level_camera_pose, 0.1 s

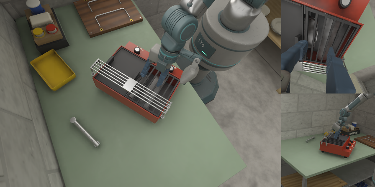R 113 557 289, -7 97 -21, 85 -6 -53, 58. Base. Camera 714, 7 92 39, 100 -7 0
R528639322493597479585494447058 B500500500

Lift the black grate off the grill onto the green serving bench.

R527644320493597478585494447058
